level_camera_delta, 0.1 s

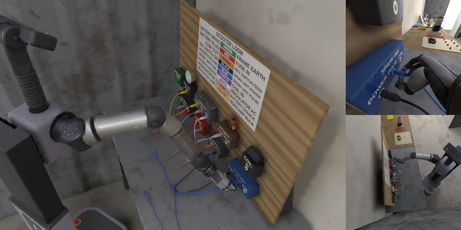R 260 994 711, 70 68 22, 31 -1 -95, 4, tips 13 27 90, 15 50 92, 5 37 57, -8 34 51. Base. Camera 1062, 0 65 76, 100 0 0

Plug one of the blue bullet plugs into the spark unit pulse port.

R500500500500500500510t501494501i499508500m500499505r500500506 B500500500
